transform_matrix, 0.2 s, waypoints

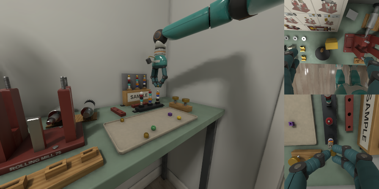R 548 -421 905, 0 1 -100, 100 2 0, 1, tips 0 -10 145, 12 9 146, -12 8 146. L 509 225 1079, 0 0 -100, 0 -100 0, 126, tips 0 75 145, 12 -74 147, -12 -74 147. Base. Head -34 10. Camera 170 -52 944, 81 -55 -18, -56 -83 0
right matrix: -0.015 1.000 -0.001 0.548 1.000 0.015 0.006 -0.421 0.006 -0.001 -1.000 0.905; gripper: 0.001; thumb: 0.000 -0.010 0.145; index: 0.012 0.009 0.146; middle: -0.012 0.008 0.146
left matrix: 1.000 0.000 0.001 0.509 0.000 -1.000 0.000 0.225 0.001 0.000 -1.000 1.079; gripper: 0.126; thumb: 0.000 0.075 0.145; index: 0.012 -0.074 0.147; middle: -0.012 -0.074 0.147
base: 0.000 0.000 0.000
head: -0.599 0.183

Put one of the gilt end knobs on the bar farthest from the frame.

right matrix: -0.008 1.000 -0.005 0.544 1.000 0.008 0.008 -0.416 0.008 -0.005 -1.000 0.901; gripper: 0.000; thumb: 0.000 -0.003 0.142; index: 0.012 0.003 0.144; middle: -0.012 0.003 0.143
left matrix: 1.000 0.000 0.000 0.509 0.000 -1.000 0.000 0.225 0.000 0.000 -1.000 1.079
head: -0.585 0.186
